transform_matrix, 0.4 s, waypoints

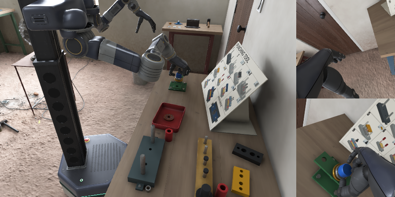R 564 -41 890, 0 0 -100, 98 -18 0, 28, tips 16 17 107, 17 77 108, 7 44 68, -10 41 59, -22 41 54. L 425 337 1052, 0 0 -100, -100 0 0, 96, tips 15 12 123, 21 -106 124, 4 -106 125, -13 -107 122, -28 -104 102. Base. Camera 227 -1031 1425, 13 82 -55, 99 -15 0
right matrix: 0.182 0.983 -0.001 0.564 0.983 -0.182 -0.001 -0.041 -0.001 -0.001 -1.000 0.890; gripper: 0.028; thumb: 0.016 0.017 0.107; index: 0.017 0.077 0.108; middle: 0.007 0.044 0.068; ring: -0.010 0.041 0.059; little: -0.022 0.041 0.054
left matrix: 0.000 -1.000 -0.003 0.425 -1.000 0.000 -0.003 0.337 0.003 0.003 -1.000 1.052; gripper: 0.096; thumb: 0.015 0.012 0.123; index: 0.021 -0.106 0.124; middle: 0.004 -0.106 0.125; ring: -0.013 -0.107 0.122; little: -0.028 -0.104 0.102
base: 0.000 0.000 0.000

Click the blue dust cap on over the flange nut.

right matrix: 0.183 0.983 -0.003 0.564 0.983 -0.183 -0.001 -0.041 -0.002 -0.003 -1.000 0.910; gripper: 0.029; thumb: 0.016 0.017 0.106; middle: 0.007 0.044 0.073; ring: -0.010 0.041 0.064; little: -0.022 0.040 0.058
left matrix: 0.000 -1.000 -0.002 0.426 -1.000 0.000 -0.002 0.337 0.002 0.002 -1.000 1.052
base: 0.001 0.000 0.001
